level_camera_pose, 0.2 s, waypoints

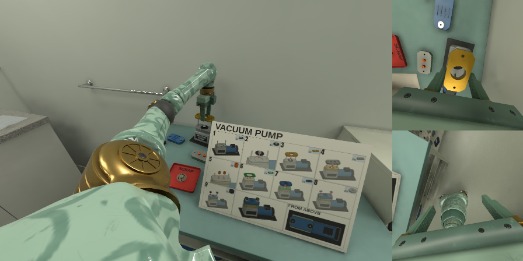R 399 332 -91, 0 100 0, 39 0 -92, 110. L 48 350 667, 0 100 1, 50 -1 87, 52. Base. Head 67 33. Camera 1353, 0 55 84, 100 0 0
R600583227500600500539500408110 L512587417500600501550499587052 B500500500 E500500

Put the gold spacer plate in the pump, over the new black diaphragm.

L512589417500600501550499587044
